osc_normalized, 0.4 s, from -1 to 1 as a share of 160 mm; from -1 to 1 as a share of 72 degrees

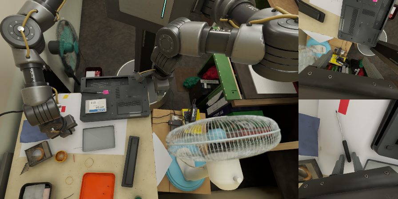R 641 -175 733, 1 0 -100, -79 61 -1, 25. L 371 149 927, 0 0 -100, -91 -42 0, 93. Base. Camera 681 157 1529, -38 -3 -92, -32 94 10

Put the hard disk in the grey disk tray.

[-0.010, -0.004, 0.347, 0.000, 0.006, 0.020, 0.55, 0.053, -0.108, -0.058, -0.022, -0.008, 0.000, -0.53, 0.000, 0.000, 0.000]
